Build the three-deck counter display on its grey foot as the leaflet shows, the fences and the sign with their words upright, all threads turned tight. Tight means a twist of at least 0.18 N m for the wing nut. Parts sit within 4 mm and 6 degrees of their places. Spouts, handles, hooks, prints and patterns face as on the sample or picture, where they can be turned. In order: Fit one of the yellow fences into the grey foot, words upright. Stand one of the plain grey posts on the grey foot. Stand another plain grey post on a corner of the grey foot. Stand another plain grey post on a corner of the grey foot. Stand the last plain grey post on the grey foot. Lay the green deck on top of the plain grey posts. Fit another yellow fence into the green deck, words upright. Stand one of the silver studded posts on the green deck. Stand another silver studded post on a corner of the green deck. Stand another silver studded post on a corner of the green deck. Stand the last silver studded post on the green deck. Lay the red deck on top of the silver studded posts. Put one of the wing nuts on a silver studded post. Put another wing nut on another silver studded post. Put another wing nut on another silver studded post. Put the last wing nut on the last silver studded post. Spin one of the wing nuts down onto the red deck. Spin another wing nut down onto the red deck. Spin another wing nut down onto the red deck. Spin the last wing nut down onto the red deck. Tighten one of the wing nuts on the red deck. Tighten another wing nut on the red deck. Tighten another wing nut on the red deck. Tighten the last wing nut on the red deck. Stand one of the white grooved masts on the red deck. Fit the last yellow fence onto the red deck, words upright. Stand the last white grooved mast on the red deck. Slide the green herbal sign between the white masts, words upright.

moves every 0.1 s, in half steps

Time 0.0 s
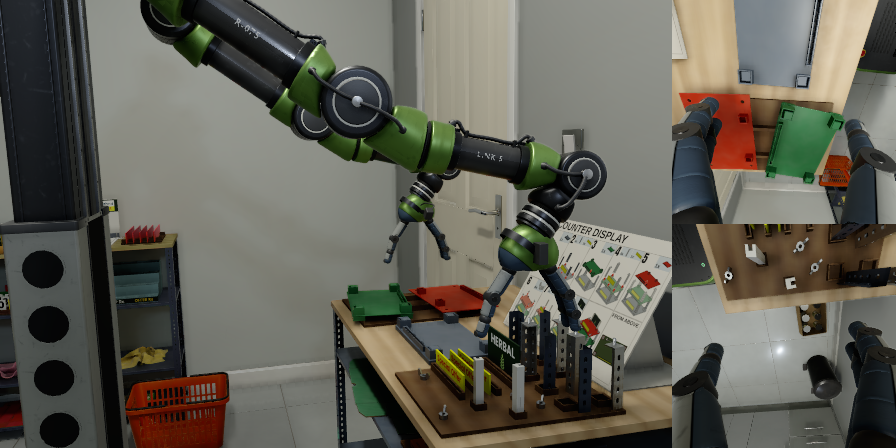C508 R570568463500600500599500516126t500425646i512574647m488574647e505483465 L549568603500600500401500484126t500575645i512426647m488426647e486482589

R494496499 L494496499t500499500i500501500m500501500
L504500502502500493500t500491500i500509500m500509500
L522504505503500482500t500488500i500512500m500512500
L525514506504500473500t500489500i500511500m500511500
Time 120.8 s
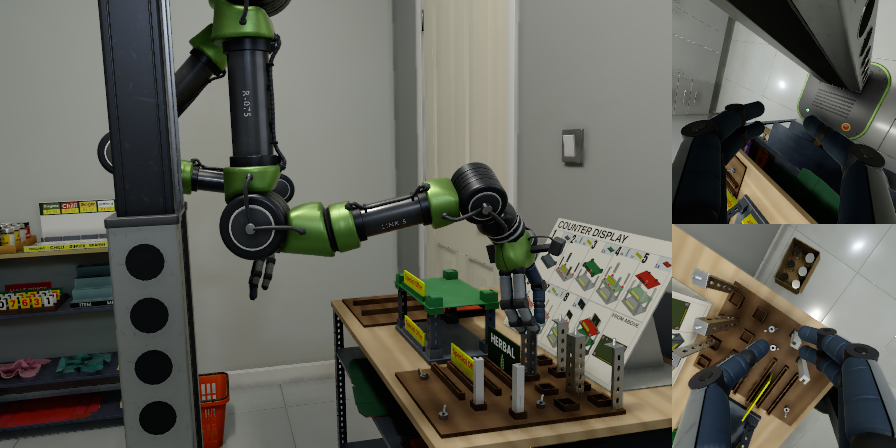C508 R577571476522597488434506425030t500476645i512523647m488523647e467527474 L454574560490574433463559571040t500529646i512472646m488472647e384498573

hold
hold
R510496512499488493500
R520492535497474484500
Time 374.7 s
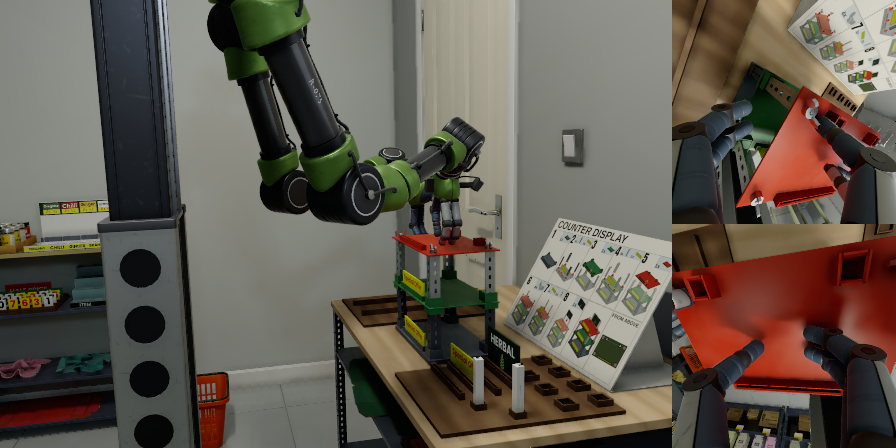C508 R559550572497599516517516403041t500470645i512528646m488529646e503518488 L562556606527590465554456428064t500540645i512459647m488459646e472524584

R499528496i500511502 L503498495t500493499i500502500m500503500
R499514496 L503482495t500499500i500511500m500511500
R497494493 L500464497t500501501i500512500m500512500
R488474476500496500500i500510502 L500442500i500512500m500512500
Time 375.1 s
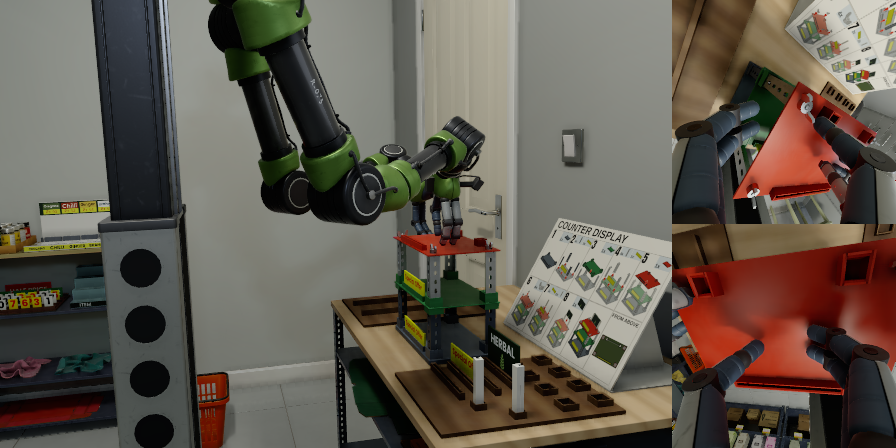C508 R559550572497599516517516403047t500470645i512535648m488534648e503518489 L563552606527590465554456428055t500540645i512468647m488469647e472524584

R474458452497494500500 L502426499500500500500i500512500m500512500
R453460417492492499500i500496499m500502500 L511416481502500509500i500512500m500512500
R434476386486490498500i500492498m500489498 L525414457506496521500t500493499i500503499m500503499
R422500368482488499500i500491498m500486497 L546440430512490537500t500498500i500502500m500501500
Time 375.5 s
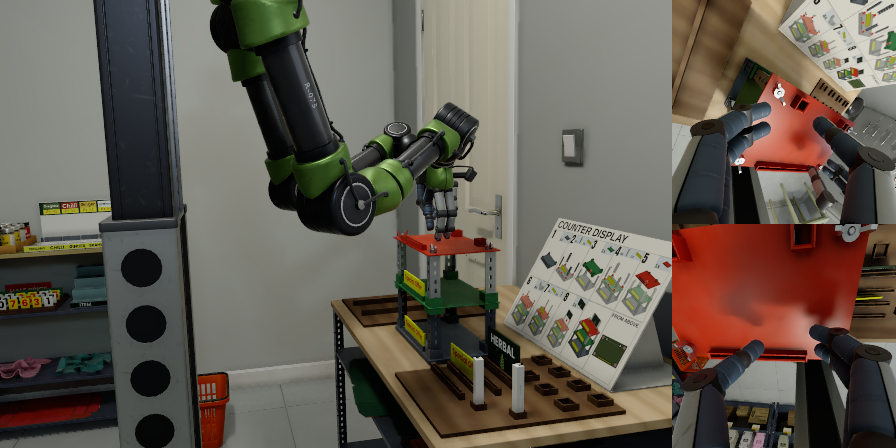C508 R551544558497599510522511403048t500470645i512533647m488537648e498521483 L565539603521592467558462428043t500538645i512478646m488479646e476523586

R418516360480488501500 L564476407515486547500t500491500i500504500m500503500
R421530358478490502500 L565504409516484546500t500488500
R423538359478490502500 L552514425515484534500t500488500i500504500
R423542359478492502500m500499500 L531510452511488520500t500488500
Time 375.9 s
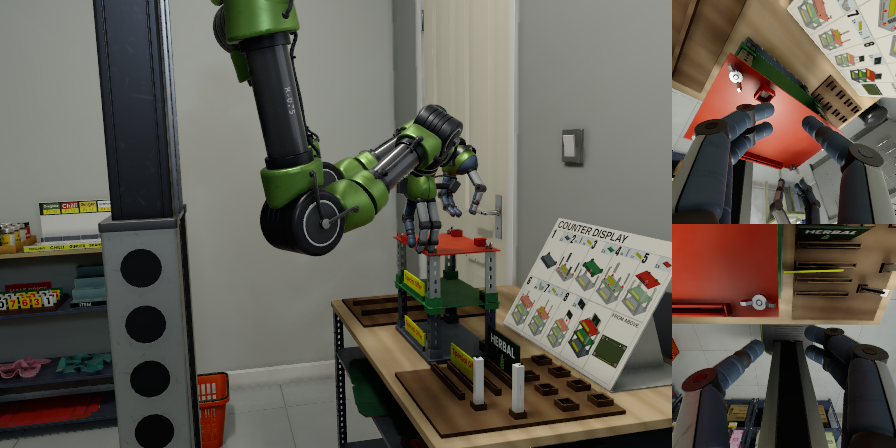C508 R538549535497600499528500404042t500470645i512529646m488530647e484526470 L575539589499597477571484432028t500526645i512482647m488482646e488520584

R420544362478492502500 Lt500493498i500506498m500506498
R418544363478492502500 Lt500499500i500501500m500501500
R419546365477494503500 Lt500498500i500502500m500501500
R419546365477494503500 Lt500489497i500506498m500506498
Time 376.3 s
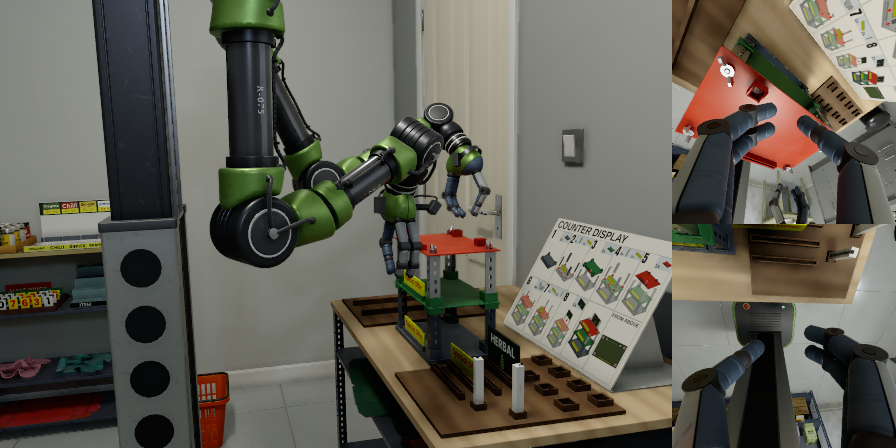C508 R525557511496599487532489406042t500470645i512529646m488529647e468527457 L576539587498598478573487433021t500522645i512484646m488484646e489519583

R422548365475496504500 Lt500497500i500498500m500498500
R421546363475496504500 Lm500497501
R420544366475498504500
R418544366474498503500 Lm500498501
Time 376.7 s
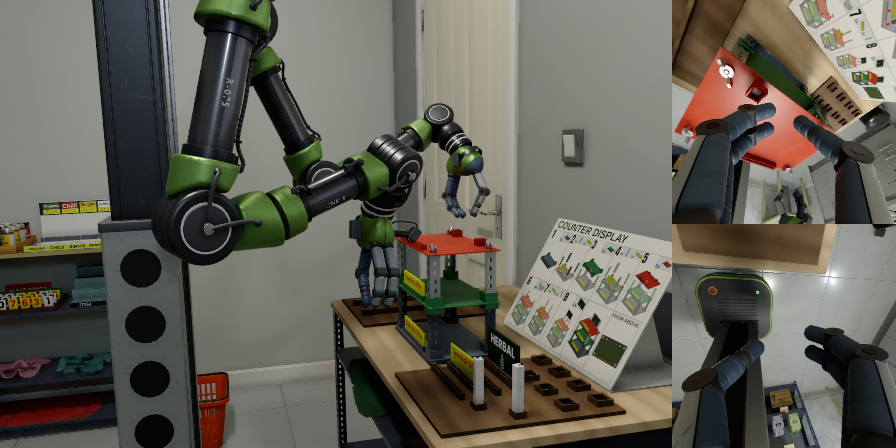C508 R512565488494596473534477409042t500470645i512529646m488529647e449523447 L576539587498598478573487433019t500519645i512483646m488482647e489519583

R416542367473498504500
R413542367470498504500
R413540367470498504500
R412540368468498502500
